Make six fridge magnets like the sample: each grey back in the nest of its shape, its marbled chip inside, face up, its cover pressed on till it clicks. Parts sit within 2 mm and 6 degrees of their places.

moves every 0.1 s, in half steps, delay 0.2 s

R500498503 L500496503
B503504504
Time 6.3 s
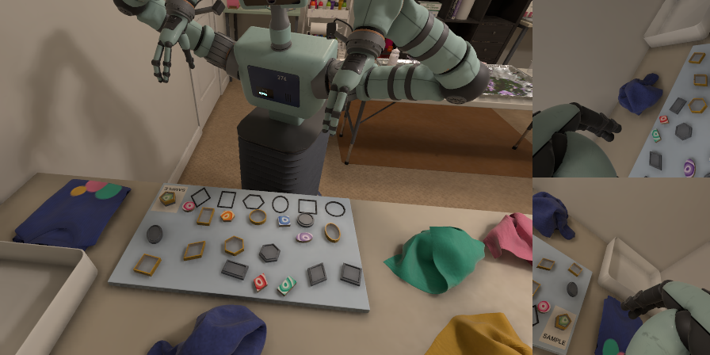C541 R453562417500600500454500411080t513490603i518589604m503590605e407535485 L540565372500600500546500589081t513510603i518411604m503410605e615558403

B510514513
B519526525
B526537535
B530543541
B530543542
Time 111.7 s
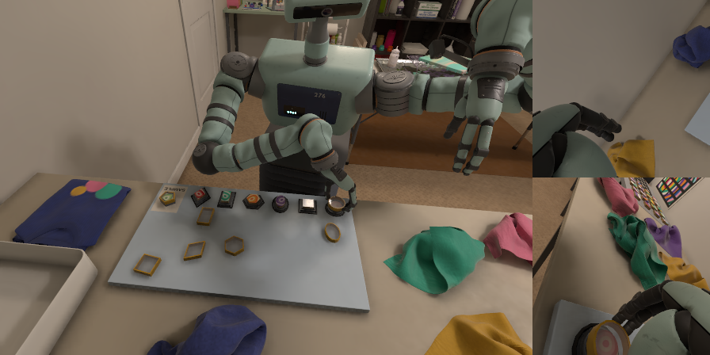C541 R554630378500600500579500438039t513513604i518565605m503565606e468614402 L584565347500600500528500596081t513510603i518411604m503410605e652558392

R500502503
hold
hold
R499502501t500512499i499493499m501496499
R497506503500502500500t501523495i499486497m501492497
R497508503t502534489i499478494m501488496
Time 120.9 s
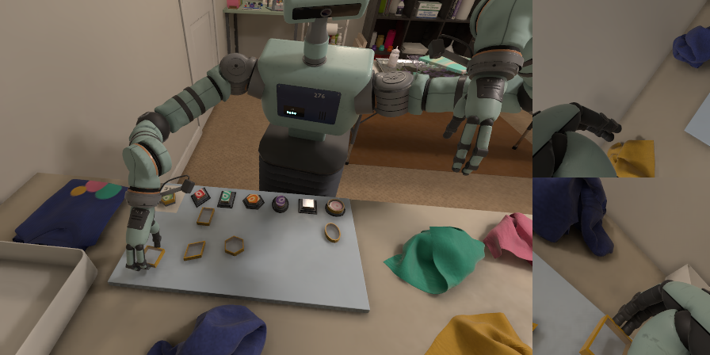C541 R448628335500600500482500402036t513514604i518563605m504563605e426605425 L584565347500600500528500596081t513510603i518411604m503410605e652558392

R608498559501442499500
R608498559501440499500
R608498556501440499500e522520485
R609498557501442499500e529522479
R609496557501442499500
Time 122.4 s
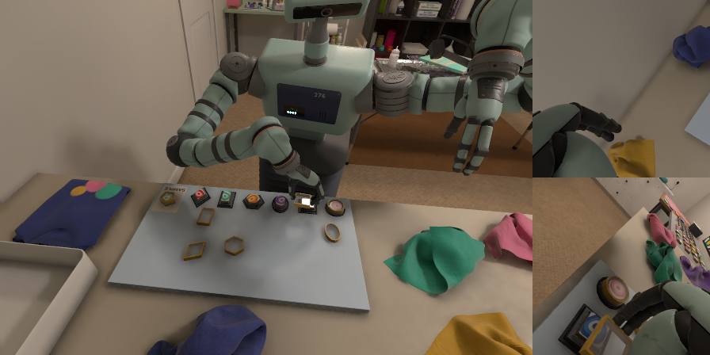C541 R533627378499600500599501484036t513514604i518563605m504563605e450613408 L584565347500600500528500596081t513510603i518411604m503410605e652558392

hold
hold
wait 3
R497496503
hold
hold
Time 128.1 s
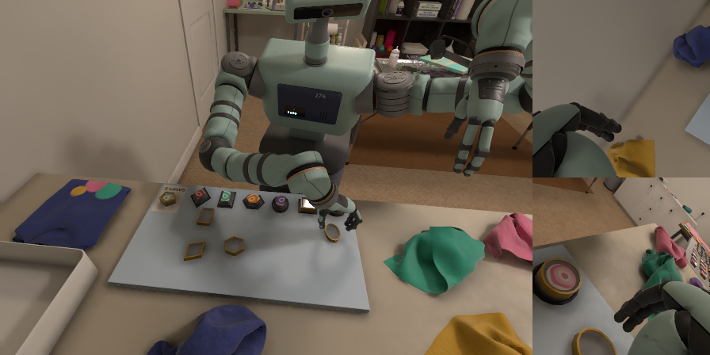C541 R549629358500600500600500506048t513509604i518570605m503569605e474608399 L584566347500600500528500596081t513510603i518411604m503410605e652558391

R499514501500498500500
R500526503
R498522504
R497512503
R499504501
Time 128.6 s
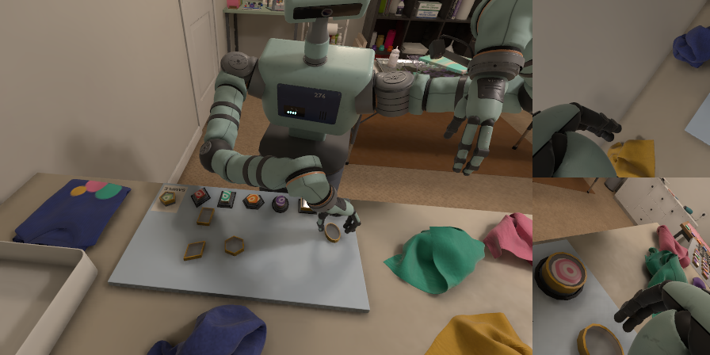C541 R549633358500600500600500507048t513509604i518570605m503569605e474611400 L584565347500600500528500596081t513510603i518411604m503410605e652558392

hold
hold
hold
Rt500505500i500495500m500495500
hold
Rt500505500i500495500
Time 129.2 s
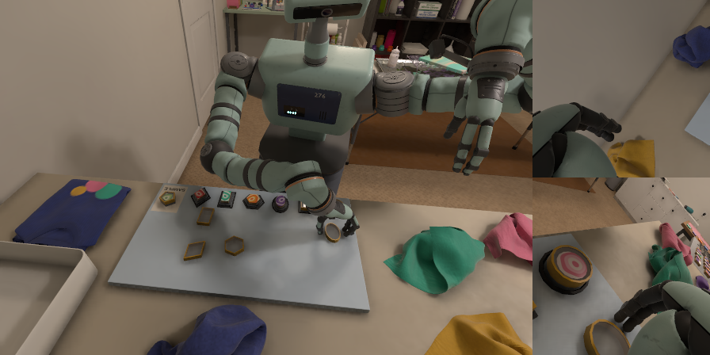C541 R549635358500600500600500507048t513509604i518569605m503569605e474612400 L584565347500600500528500596081t513510603i518411604m503410605e652558392

Rt500504500i500495500m500495500
Rt500504500i500496500m500495500
Rt500504500i500496500
Rt500504500i500496500m500495500
Rt500501500i500500501m500499500
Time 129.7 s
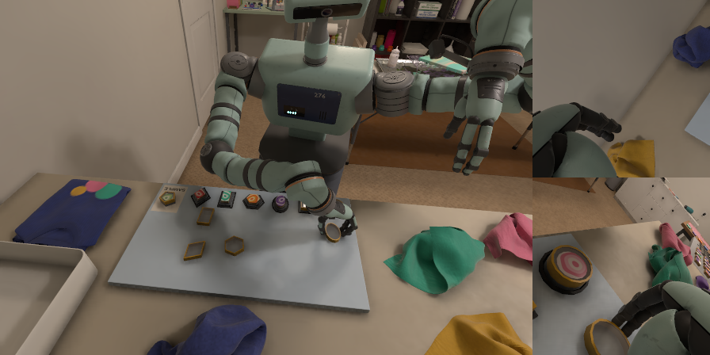C541 R549635358500600500600500507034t513515604i518562605m504562605e474612400 L584565347500600500528500596081t513510603i518411604m503410605e652558391

Rt500505500i500498500
Rt500509499i500496499m500499499
Rm500498499
Rt500509498i500494499m500495499
hold
hold
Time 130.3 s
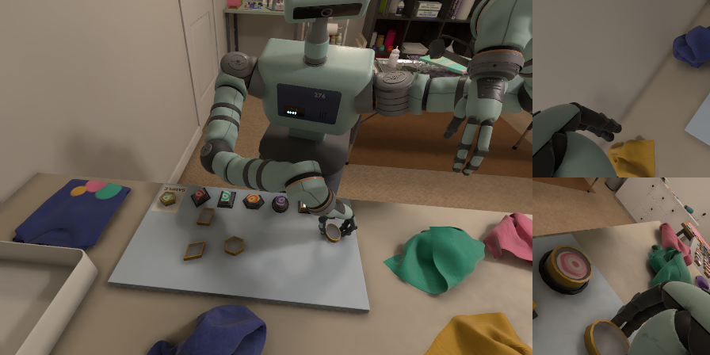C541 R549635358500600500600500507032t513516605i518561605m503561605e474612400 L584565347500600500528500596081t513510603i518411604m503410605e652558391

R498488504
R498472504
R491464508
R479464516500502500500
R462474529500506500500
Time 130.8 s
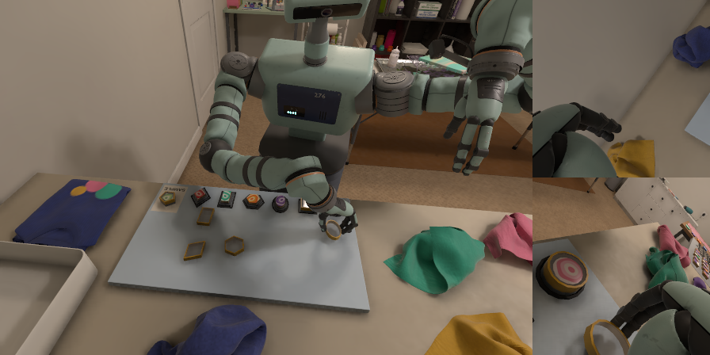C541 R548631358500600500600500507031t513516604i518560605m503560605e474610400 L584565347500600500528500596081t513510603i518411604m503410605e652558391

R441486545500508500500
R428494555500510500500
R424498559501510499500e420524540
R424500559501510499500e423522546
R425498557501512501500e424514547
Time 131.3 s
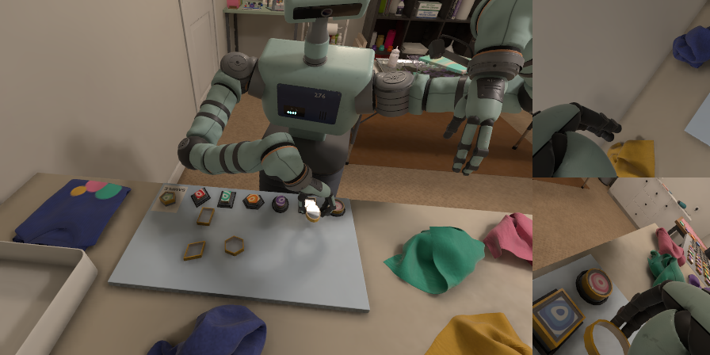C541 R534627368500600499600500500031t513516604i518560605m503560605e459611403 L584565347500600500528500596081t513510603i518411604m503410605e652558391

R435500551501510501500
R453504537503506500500
R472506523
hold
R497498503t501509499i499495499
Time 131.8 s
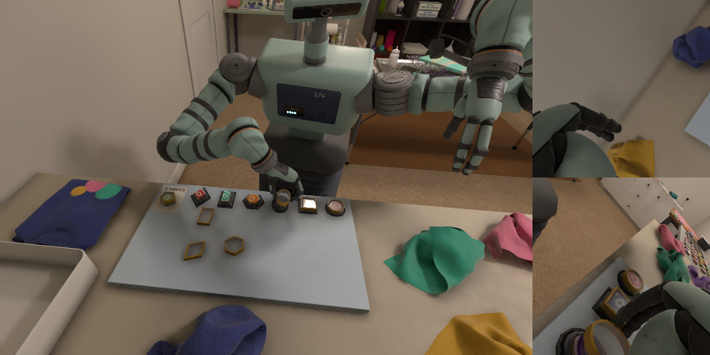C541 R519628380500600499600499491031t513516604i518560605m503560605e440615416 L584565347500600500528500596081t513510603i518411604m503410605e652558392

hold
hold
R498506504500502500500
R498516504
R497516503
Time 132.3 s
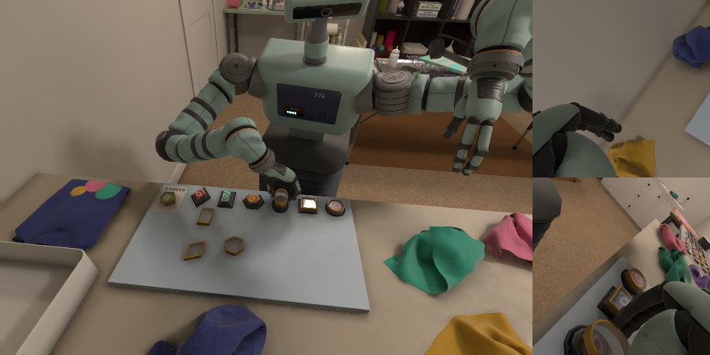C541 R518628381500600500600500491032t513516605i517560605m503560605e439615417 L584565347500600500528500596081t513510603i518411604m503410605e652558392

R499512501
R500508503
R500504503
hold
hold
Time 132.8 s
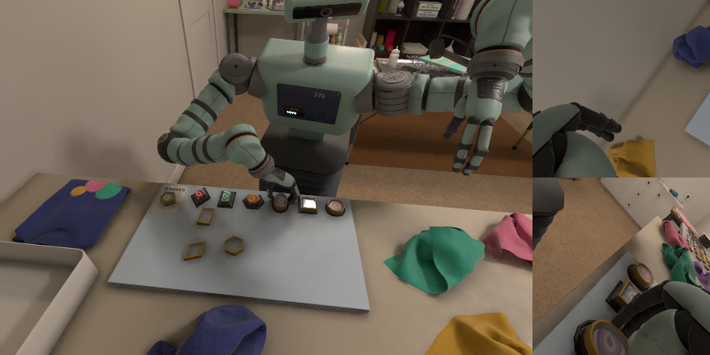C541 R517632381500600500600500490032t513516605i517560605m503560605e439618419 L584565347500600500528500596081t513510603i518411604m503410605e652558392

R499502501t501518496i500489497m500494498
R501506501499498501500t503529491i500482495m500490497
R501510501t504535487i499478493m501488496
R499512501500500500500i499479493
R499516501t503536486m501488496
R499520501t503535486i500479493
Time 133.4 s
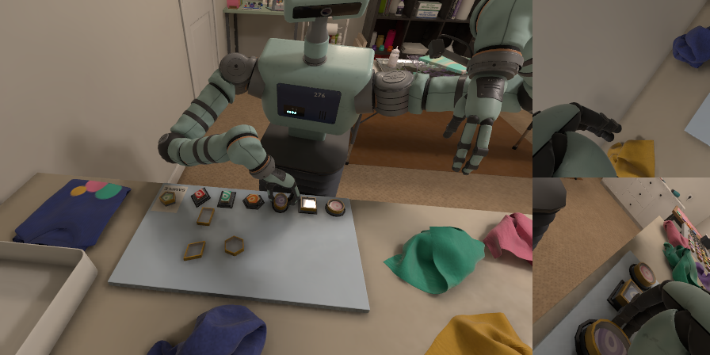C541 R518633382500600499600500491029t513517604i517559605m503559605e440618419 L584565347500600500528500596081t513510603i518411604m503410605e652558392

hold
hold
R499506501
R499496501
R500496503
R500498503
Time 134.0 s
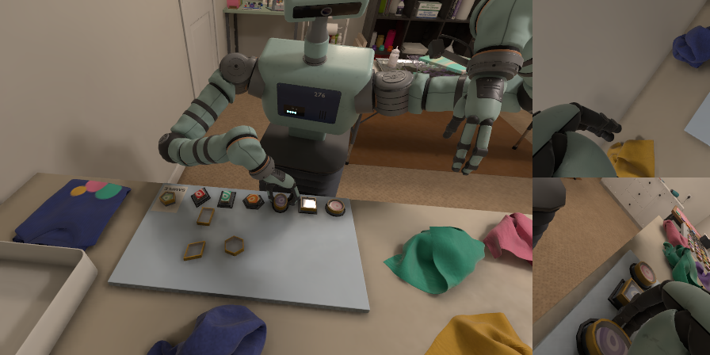C541 R518634381500600499600500491029t513517604i518559605m504559604e439619419 L584566347500600500528500596081t513510603i518411604m503410605e652558391

hold
hold
Rt502527492i499484495m500491497
Rt501510498i500494499m500497499
Rt500499500i500501500m500501500
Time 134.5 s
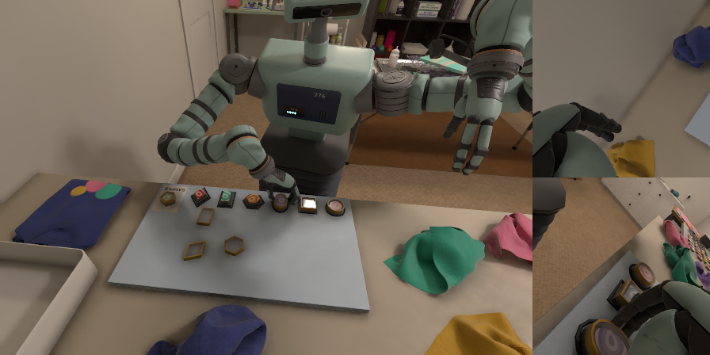C541 R518633381500600500600500491029t513517604i518559605m504559605e439618419 L584565347500600500528500596081t513510603i518411604m503410605e652558392

Rt500499500i500501500m500501500
Rt500499500i500502500m500502500
Rt500499500i500502500m500502500
Rt500495499i500506500m500506500
R499494501t500490499i500511500m500511500
R499480501t500491500
R497464500500502500500t500495500i499506500e501484489
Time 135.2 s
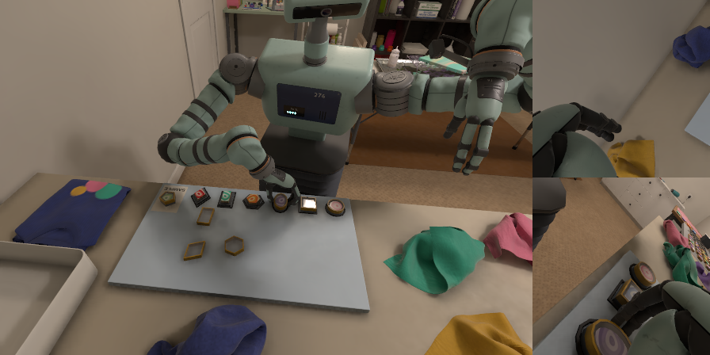C541 R518633381500600500600500491037t513513604i518563605m504563605e439618419 L584565347500600500528500596081t513510603i518411604m503410605e652558392

R489466488500510500500t500499501
R476478473500520500500
R456490448500536500500i500501500
R440496428499552499500
R433496420499558499500
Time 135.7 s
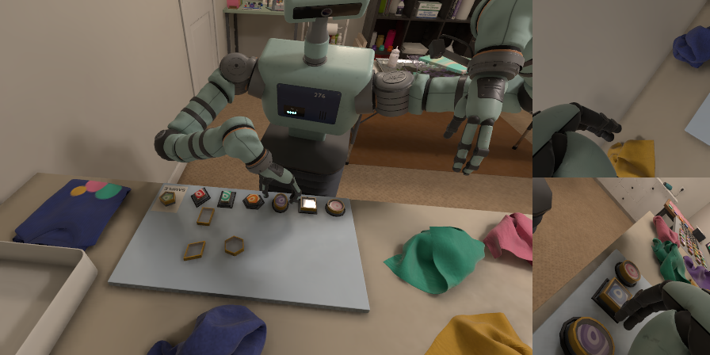C541 R515627378500600500599500483054t513505604i518572605m504572605e438614417 L584565347500600500528500596081t513510603i518411604m503410605e652558392

R432498419500558500500e491498505
R433498418499558501500e499498501
R436500421499556501500e500496497
R449504441497544500500
R465510462497530500500
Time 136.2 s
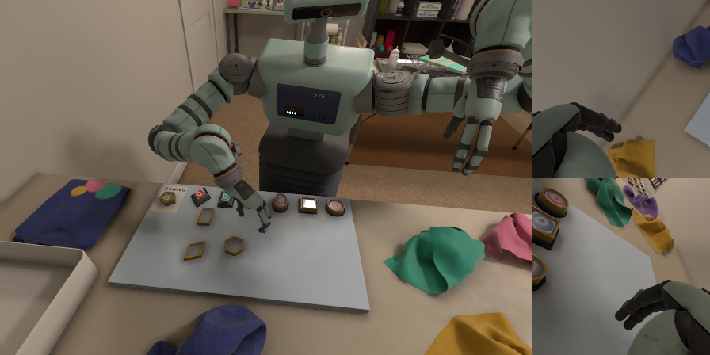C541 R499627359500600501580500441054t513506605i518573605m504572605e434612420 L584565347500600500528500596081t513510603i518411604m503410605e652558392

R482506481499516501500
hold
hold
R500498503
R500500503
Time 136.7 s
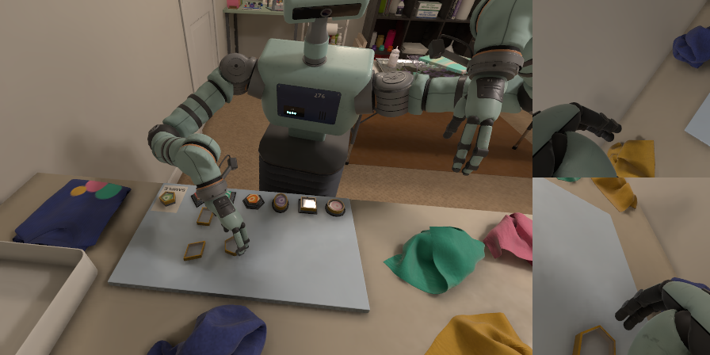C541 R489629346500600500559500419054t513506605i518573605m504572605e434612419 L584565347500600500528500596081t513510603i518411604m503410605e652558392

R500514503
R500526503
R500522503
R500514503
hold
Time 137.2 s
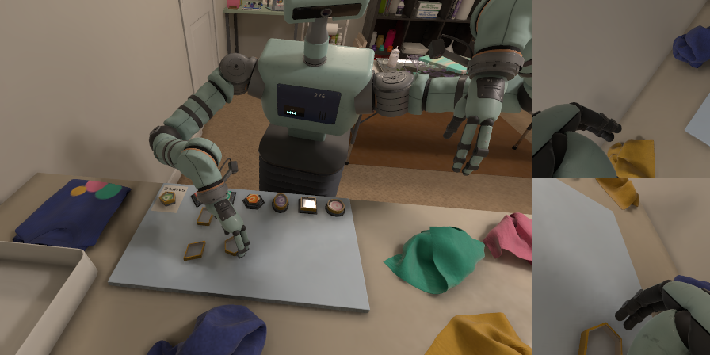C541 R489632347500600500559500420054t513506605i518573605m504572605e434614420 L584565347500600500528500596081t513510603i518411604m503410605e652558392

hold
hold
Rt500504500i500495500m500495500
hold
Ri500495500m500495500
Rt500504500i500495500m500495500
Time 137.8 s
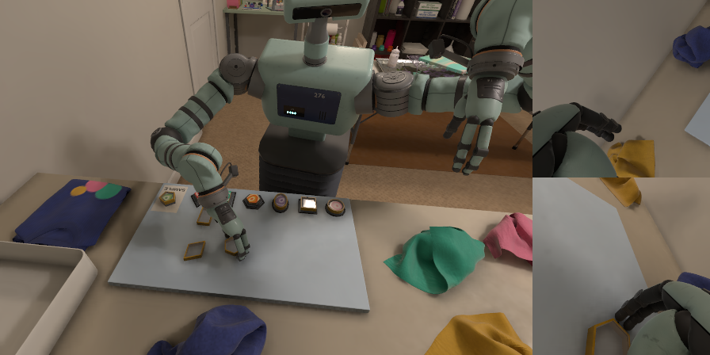C541 R489635347500600500559500420053t513506605i518572605m504572605e434615421 L584565347500600500528500596081t513510603i518411604m503410605e652558392

Rt500504500i500495500m500495500
Ri500495500m500495500
Rt500499500i500495500m500498500
Rt500503500i500499500m499500500
Rt500508499i500497500m500499500
Rt500511499
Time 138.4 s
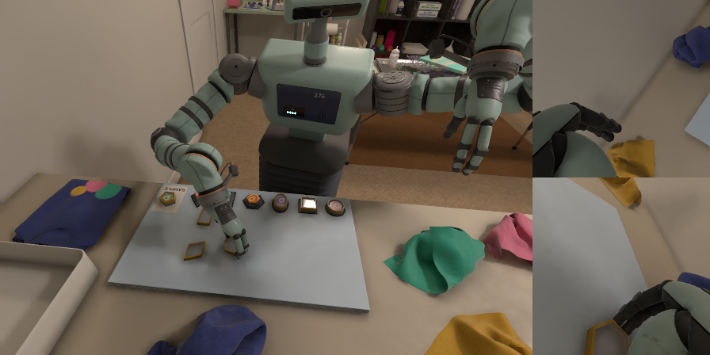C541 R489635347500600500559500420041t513510605i518564605m504564605e434615421 L584565347500600500528500596081t513510603i518411604m503410605e652558392

Ri500495499m500497499
Ri500493499m500495499
hold
Rt501509499
R500488503
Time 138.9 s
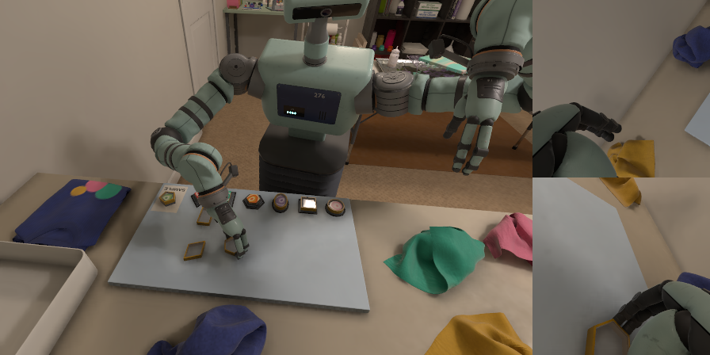C541 R489635347500600500559500420039t513512605i518564605m503564605e434615421 L584565347500600500528500596081t513510603i518411604m503410605e652558392

R500472503
R501464510500496500500
R506466524500494500500
R512474546500490500500
R517486572500482500500
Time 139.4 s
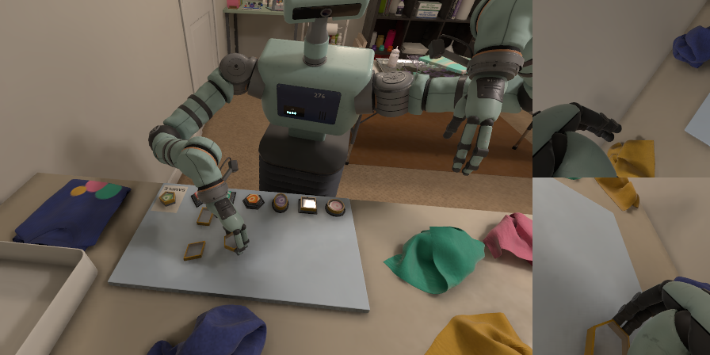C541 R490630347500600500560500420039t513511605i518563605m503564605e434612420 L584565347500600500528500596081t513510603i518411604m503410605e652558392

R519494586500478500500e477510532
R520498590500478500500e480512532
R523498590501478499500e480508532
R523498590501478499500e482506530
R519500577503482500500e485506525
